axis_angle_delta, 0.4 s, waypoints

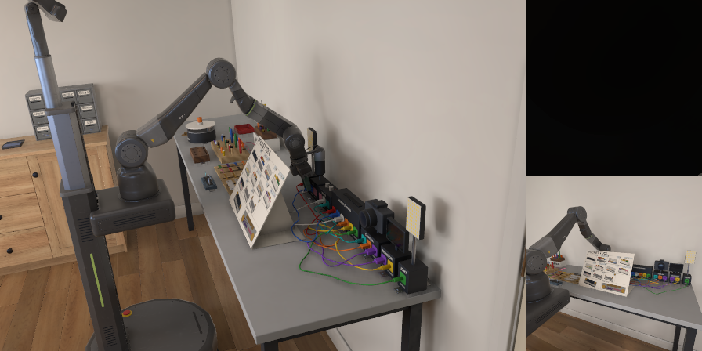R 711 -124 852, 26 8 -96, -7 -99 -10, 16. Base. Camera -18 -1761 1619, 29 88 -37, 94 -34 -7

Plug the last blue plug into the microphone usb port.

position: 0.0 0.0 0.0; rotation: 0.49 0.81 -0.33 0.1; gripper: 3.1
base: 0.0 0.0 0.0
